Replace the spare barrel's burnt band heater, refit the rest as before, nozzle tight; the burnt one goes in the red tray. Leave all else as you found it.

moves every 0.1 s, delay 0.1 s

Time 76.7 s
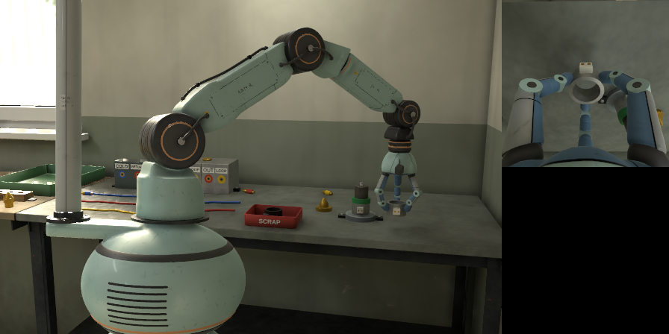C510 R601586600500600500428500570045t500471645i527515646m473515646e529487569

R489457517
R482469526
R477479534
R474489539
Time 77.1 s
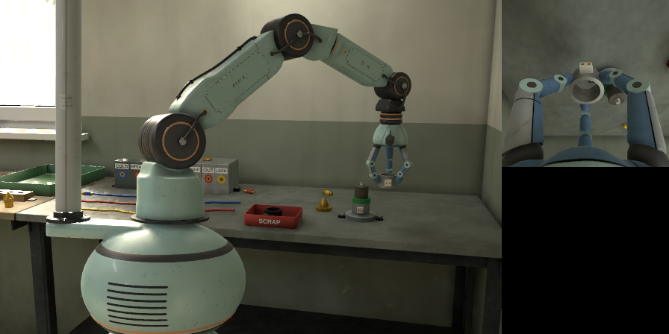C510 R593569611501600500428501570045t500471645i527515646m473515646e521479572

R474497539500499501500
R478502533
R482506526
R489510516501500500500
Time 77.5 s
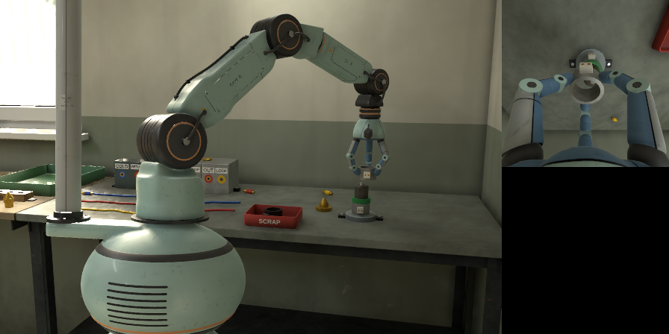C510 R584569624500600499428501569045t500471645i527515646m473515646e517479577

R495513508
R498510502t500524489i467483481
hold
R500500500
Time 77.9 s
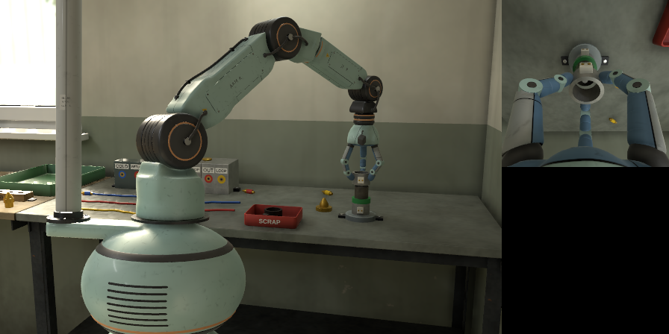C510 R582573628500600500428500569045t500471645i527515646m473515646e516480580

hold
hold
R501501499
R502503498500501500500
R501506499
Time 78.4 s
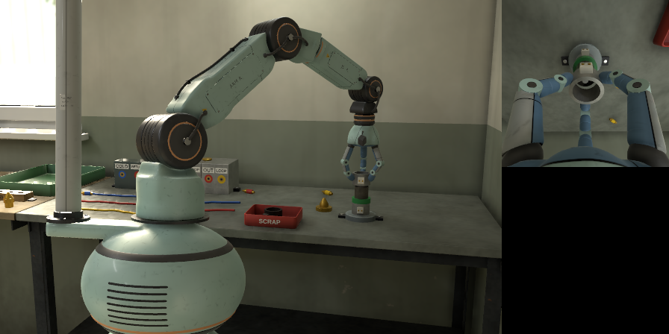C510 R582574627500600500428500569045t500471645i527516646m473515646e516481579

R500509500
R500514500
R500518500i467482480m533483480
R500517500
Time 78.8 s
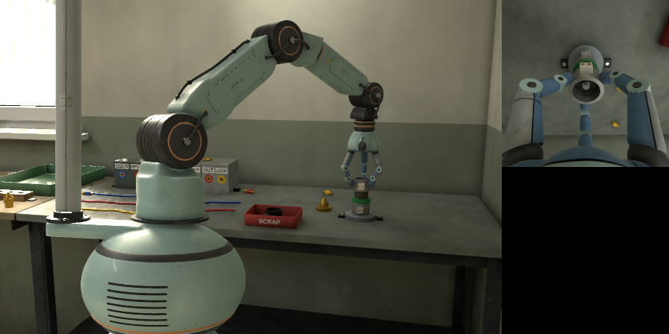C510 R582580627500600500428500570045t500471645i527516646m473515646e518483580

R500513500
R500507500
hold
hold
